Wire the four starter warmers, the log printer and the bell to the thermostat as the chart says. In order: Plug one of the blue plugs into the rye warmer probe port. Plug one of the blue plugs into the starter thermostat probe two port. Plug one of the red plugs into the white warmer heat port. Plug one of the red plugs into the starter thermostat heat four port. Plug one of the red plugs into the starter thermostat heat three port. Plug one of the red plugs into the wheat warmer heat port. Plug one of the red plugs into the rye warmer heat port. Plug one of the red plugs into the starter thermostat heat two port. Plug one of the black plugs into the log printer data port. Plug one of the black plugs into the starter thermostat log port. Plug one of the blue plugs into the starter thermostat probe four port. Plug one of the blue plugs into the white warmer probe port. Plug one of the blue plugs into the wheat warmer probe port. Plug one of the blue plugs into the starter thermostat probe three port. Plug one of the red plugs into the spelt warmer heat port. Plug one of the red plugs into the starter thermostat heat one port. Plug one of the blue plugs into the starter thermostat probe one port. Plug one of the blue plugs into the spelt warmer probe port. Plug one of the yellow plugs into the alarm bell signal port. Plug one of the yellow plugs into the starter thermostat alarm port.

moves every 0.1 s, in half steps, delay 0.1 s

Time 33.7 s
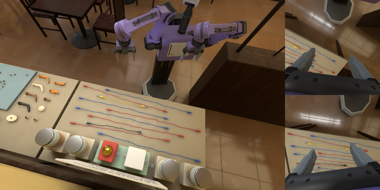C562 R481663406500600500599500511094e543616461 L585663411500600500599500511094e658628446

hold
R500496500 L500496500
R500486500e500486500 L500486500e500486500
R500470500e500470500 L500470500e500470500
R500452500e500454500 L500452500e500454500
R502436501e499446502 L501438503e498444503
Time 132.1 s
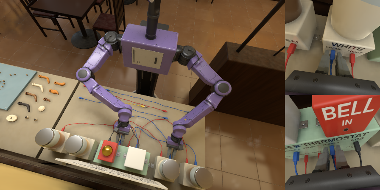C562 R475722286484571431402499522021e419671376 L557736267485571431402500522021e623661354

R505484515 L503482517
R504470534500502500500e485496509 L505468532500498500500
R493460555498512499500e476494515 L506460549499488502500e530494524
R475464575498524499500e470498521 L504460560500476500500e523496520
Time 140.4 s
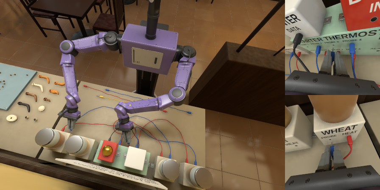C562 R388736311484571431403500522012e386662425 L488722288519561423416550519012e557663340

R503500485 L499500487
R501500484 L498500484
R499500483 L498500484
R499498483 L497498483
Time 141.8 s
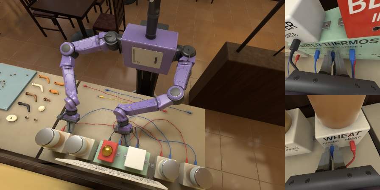C562 R388736306484570431402500522012e387663420 L487722283519561423415550519012e555662341

R494504472 L497502472494504501500
hold
R497502486500500500500 L500502486498500499500
R499500497503500499500 L501500496501498498500
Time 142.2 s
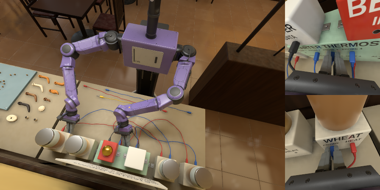C562 R387736305484569430402500522012e387664419 L487722282518560422415550519012e554663341

R500500500 L500500500
R501500503503500499500 L502500504502498501500
R502500504
hold
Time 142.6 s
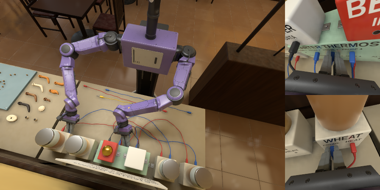C562 R387736305484570431402499522012e387663419 L487722282519561423415550519012e554663341

hold
hold
R501500503501500498510 L503500502501498498510
R502500504501500498509 L502500504501498498509
hold
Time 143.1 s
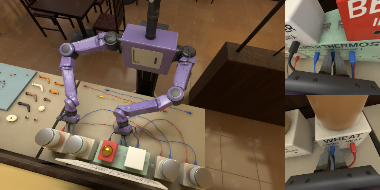C562 R387736305484571431402500522022e387663419 L487722282519561423415550519013e555663341

R502498501500500500500
R502490508 L498494511
R505474522 L492480526
R508464539500504500500 L491464539501498503500e505488496
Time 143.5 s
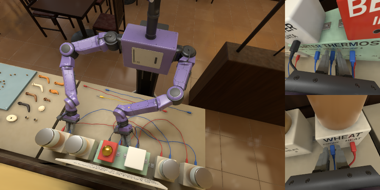C562 R388736306484571431402500522021e387663420 L487722283520561423415550518021e554663341

R512462548500514500500 L493450543501490506500e499486497
R514466559500526500500 L498440547501480510500e498484499
R514472569500538500500 L504432555502472516500e497476498
R511480581500546500500 L514436566502466518500e502472497
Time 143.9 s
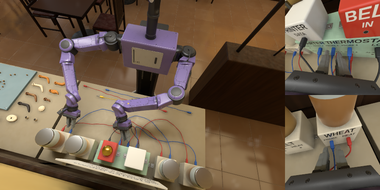C562 R389730313480571432404500528021e385661427 L486715289521562424413548515021e555660341

R511486589500550500500 L528444578501462520500e513468494
R511490593499552502500 L543460583500462522500e520466492
R512492594500552500500 L554478586498460525500e531462489
R511496593500552500500e499494516 L565496583498460525500e535460490
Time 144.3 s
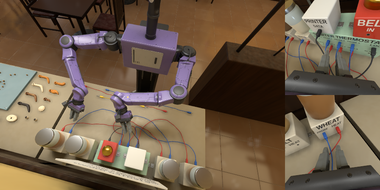C562 R391728326464571439414500551021e385659434 L489706301528565429407538499021e557656340

R510498595500552500500e500498519 L570510579496460524500e535458490
R508502594502550501500e501502513 L572522576496460524500
R510504595502550501500e500504514 L574528573495460523500
R508504594502552501500 L575532571493460522500
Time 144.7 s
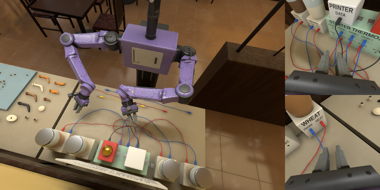C562 R393727341449571452432501573021e385658438 L500706314532568434405524478021e563649338

R509506592500552500500 L577536569492460519500
R507506591500552500500 L576540566495460516500
R507508591502552501500 L577542565496460514500e511476502
R506508593502552501500 L577544562495460511500
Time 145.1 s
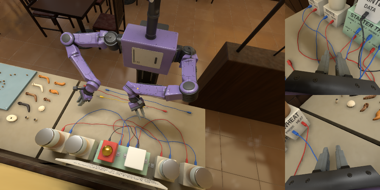C562 R394728356437571468455501589021e385658439 L511711325537570439410511458021e567643338

R506510593502552501500 L577544562495460508500
R506510593502552501500 L578546560496460507500
R506512593502552501500 L578546560497460505500e502492501
R506512593502552501500 L578548560498460503500e506500499
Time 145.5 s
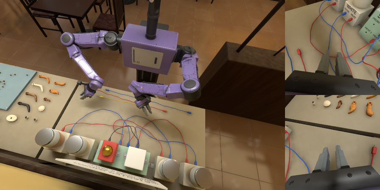C562 R395729371431571486481501598021e385659439 L524718334546570445420505440021e568640339

R506514593502552501500 L578548560499462502500e503508499
R505516591500552500500 L576548559500462500500e507510497
R504518589500552500500 L574548555500462500500e507514497
R504520582501548498500 L567546551500462500500e507518497
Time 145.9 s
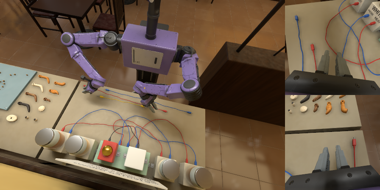C562 R396731385430571506510501600021e385659441 L536726344555570455435502424021e568640338

R502520573503542499500 L560544544500462500500e509520497
R503522562503532499500 L548538536499462502500e512520496
R502522549 L537534527499462502500e515520495
R502520533 L524530518496466502500
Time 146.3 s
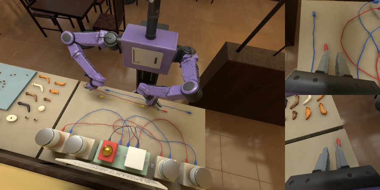C562 R397734397433571523533500594021e385658443 L546733351563570467452502412021e570643338

R501518520 L515524510497472501500
R501512510 L507516504497482501500
hold
hold
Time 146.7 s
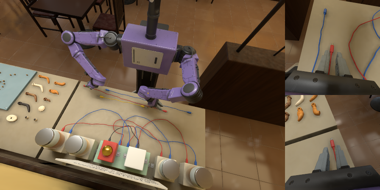C562 R397737402434571526537500593021e385658444 L549737354567570477468500405021e571646337

L500500500500498500500
R502500501
hold
R497502501 L504502498
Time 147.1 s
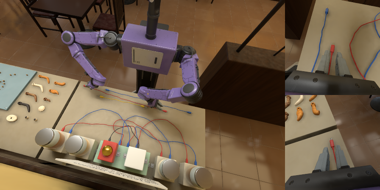C562 R397737402434571526537500593021e385658444 L549738354568570478470500405021e571646337

R481510507 L519510493
R462520514499500502500 L537520488
R456532516 L545530486502500501500e548522496
R459540516 L542538487e545528496
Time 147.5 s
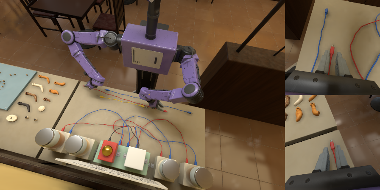C562 R394739403434571526537500593021e385657445 L553740352568570478470500405021e572646337

R471538512 L533536490e534532499
R481532507500500500500 L520530494
L509518497
hold
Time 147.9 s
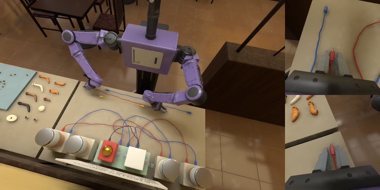C562 R389745405434570526537500593021e385657447 L558745351567571479470501405021e579651337

hold
R500500500500500500479 L500500500499500502479
hold
L500500500
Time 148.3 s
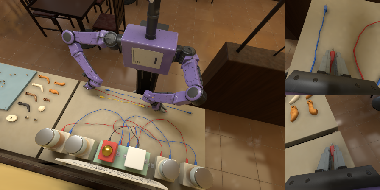C562 R389746405434570526537500593012e385658446 L558746351567571479470500405012e579652337

hold
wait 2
R500486500 L496484502
R498468499 L492470502
R488450492 L483452501500508500500
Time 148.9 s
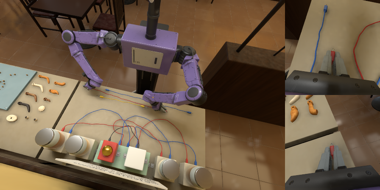C562 R389745405434570526537500593012e385658447 L558745351567571479470500405012e579651337

R478438486 L476444496500516500500
R465422470 L467430493501526498500e485452505
R457408455500498500500 L459420485499530497500e487446506
R457394438500486500500 L454414479499534497500
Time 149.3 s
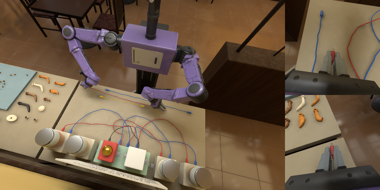C562 R385735402434571526537500593012e386654451 L554735350565571473461500408012e577644337

R463390425500474500500 L453414474498536499500
R479398412500462500500 L448418466500538500500
R493412402501456503500 L446424458500538500500e505460510
R511440395501452503500 L446436443500538500500e514478507
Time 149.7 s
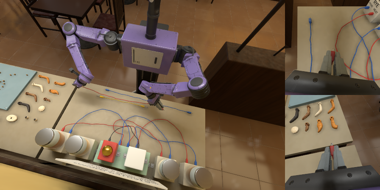C562 R380718390432571516523500597012e387651455 L545722346558571460443500418012e576635339

R523466391499450502500 L448452430498538499500e521498501
R537496393500450500500 L451470418498538499500e527518496
R547518392500448500500 L453484412498538499500e534536491
R557542394500448500500 L458498408500538500500e540554490
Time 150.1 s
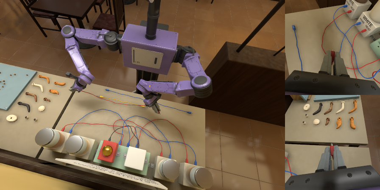C562 R383712373429571498496500600012e386653449 L537714335549571449427500431012e579633339

R565560394498448499500 L461508405500538500500e547566490
R567570393498448499500 L465516403499538502500
R569574395498448499500 L467520404497538501500
R567568393498448499500e508540429 L467522404497540501500e542566499
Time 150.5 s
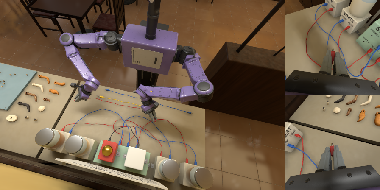C562 R393721356433571478469499595012e385658436 L530715320537571440415501448012e585642338

R563558396498448499500e511536436 L467522404497540501500e536558500
R559546395498448499500e512532446 L465522403499540502500e533550505
R553534396498448499500e513524451 L465522403499540502500e525538502
R548526393498448499500e513520454 L464524405499540502500e517532504
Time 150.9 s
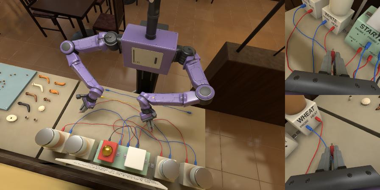C562 R403730339441570460443500582012e386664425 L525718305524571433406501467012e590652338

R544522393500448500500 L464530409499540502500e512524503
R541518393501448498500 L465540415499540502500e508524503
R539514396500448500500 L468550422499540502500e503526502
R534512405498448499500 L475556436499540502500e509524504
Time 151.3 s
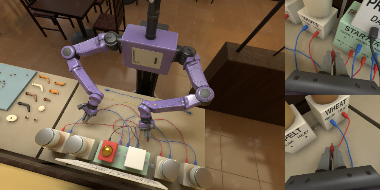C562 R409734321455571446423499563012e388667417 L519723290510571430401501487012e592656338

R529510416498448499500 L484558451499540502500e516522505
R522510433499450497500 L490554467500540500500e522520507
R516508446499452497500 L495546478500538500500
R510506463498458499500 L500536486500532500500
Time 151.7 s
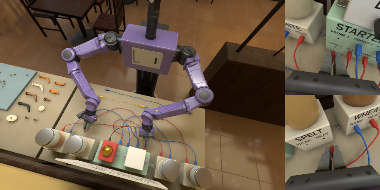C562 R414735308472571435408500540012e390667412 L516732282494570429400501509012e593660339

R506504476498468499500 L500526493501524503500
R503502488498480499500 L502516497501514503500
L500506500
hold
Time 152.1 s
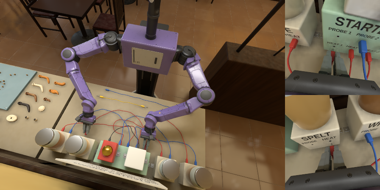C562 R415736304484570431403500523012e390666412 L516736280485570431402500521012e597661340

hold
hold
R501502496502500501500 L498502496501500498500
R504502491 L495502490
R503502485 L494502487
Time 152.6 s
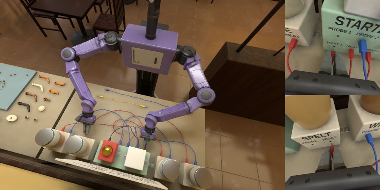C562 R415736303484570431403500522012e390666412 L516736280484570431402500522012e597661340

R499502483 L495502485
R495500482 L497500483
R498500482 L496500481
hold
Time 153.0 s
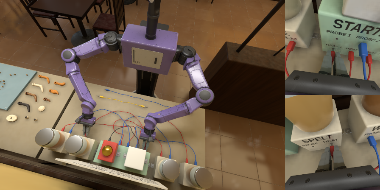C562 R415736301484571431403500522012e391666410 L515736278485571431402501522012e595661339

R497500486 L497500486
R498500489
hold
hold
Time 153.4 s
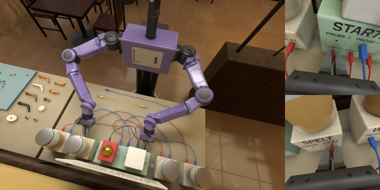C562 R415736300484571432403500522012e391666409 L515736277485571432402501522012e594660339

R496502488494500501500 L497502486496500502500
R495504482 L495504482493500503500
R494504477492500502500 L495504475492500502500
R493504471 L494504472
L493504471
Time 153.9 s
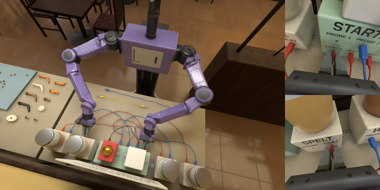C562 R415736300484570431403500522012e391667408 L515736277485570430402500522012e594661339

L495504475
R498502489500500500500 L496502488500500500500
R498502496503500499500 L499500494502500501500e506502502
R499502502 L500500500503500499500e512500503
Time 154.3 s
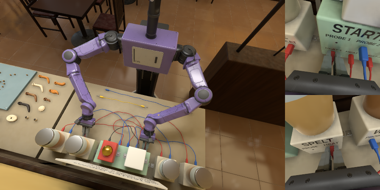C562 R415736299484570430403500522012e392667408 L514736276485570430402501522012e593661339

R499502504 L501500503
R501502506500500500500 L502500504
hold
hold
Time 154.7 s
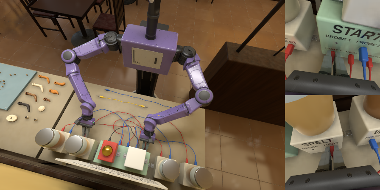C562 R415736299484570431402500522012e391666408 L514736276485571431402500522012e594661339

hold
R501502503503500499510 L501500503503500499510
R499500504503500499509 L501500503503500499509
hold
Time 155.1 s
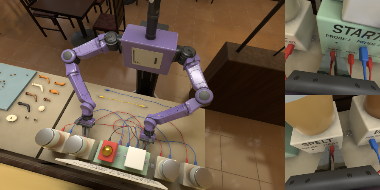C562 R415737299484571431402500522022e391666409 L515737276485571431402500522021e594661339

R499498502500500500500 L499500502500500500500
R502492508 L501492510
R506476523 L505476525
R511464541500506500500 L511456538500494500500
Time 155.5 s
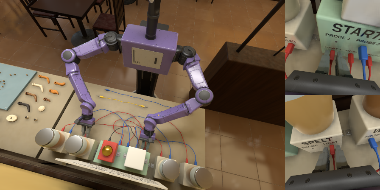C562 R415736300484571431402500522021e391666409 L514736277485571431402500522021e594661339

R515460553500516500500 L516442544500484500500
R521466564500528500500 L525436552500472500500e517480504
R526474577500540500500e495504518 L542436561500460500500
R531480587500548500500e497512515 L561444571500454500500
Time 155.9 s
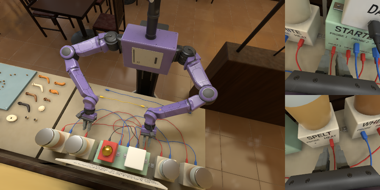C562 R417730309478571433405500531021e389664414 L517727284491571430401500513021e598657340

R533486596500552500500e500516507 L577456576500450500500
R535488600499552502500 L586468580498448499500
R535494600499552502500 L591480581498448499500
R535498600500552500500 L593490580499448497500
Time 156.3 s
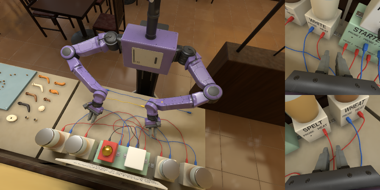C562 R423727324461571441417500556021e388666415 L529720297509571430401500487021e603654341

R534502598500554500500 L596496577501448498500
R534504598502554501500e518530469 L597502578501446498500e526492512
R534504598502554501500e522536467 L598508576500446500500
R534504598502554501500 L598512576500446500500
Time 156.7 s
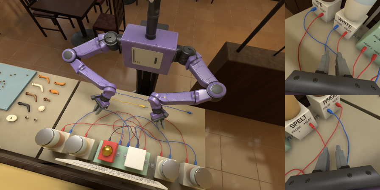C562 R428728340446571455436501577021e390668412 L544719309528571435409500460021e607652343

R536506598502554501500 L598516576501448498500
R537508596500552500500e526498443 L597516575501448498500
R537508593500552500500e532464423 L597520575501448498500
R534508594500552500500e535432410 L598522574499446497500
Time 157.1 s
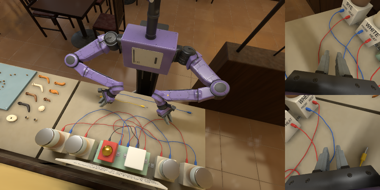C562 R434729356436571472461501592021e394673406 L560722321545571446423499436021e612651345

R530510596502554501500e544414404 L599524575499446497500
R529510598502554501500e554410406 L598526574501446498500
R526510599502556501500e556416417 L598528574500446500500
R526512599502556501500e554436432 L598532574500446500500
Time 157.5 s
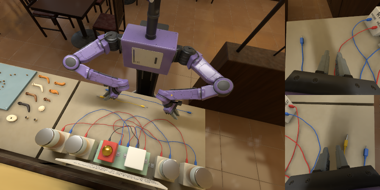C562 R439730371431571491488501599021e399661392 L575725333559571461445500417021e617649348

R526514596502556501500e545460450 L596536572500448500500
R525518590502552501500e535484465 L589536568501450498500
R523520582502548501500e521500478 L579536561501454498500
R521522571502536501500e513516487 L566534553501464498500
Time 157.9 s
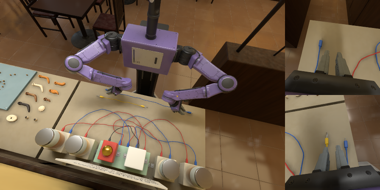C562 R443732386430571512517501598021e407653383 L591731344567571479470499404021e625650355

R516524556503524499500e510522492 L553532544
R513522539e506520494 L537528531500490500500
R508520524e508518495 L523524520
R504512512e504510498 L512518510
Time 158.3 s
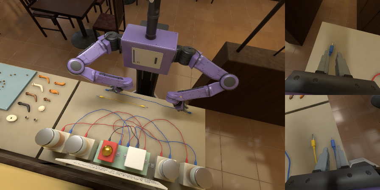C562 R446736394433571521530500595021e409656381 L599736350570571487483500402021e631653361

R501508506e503508499
Re499506502
hold
hold
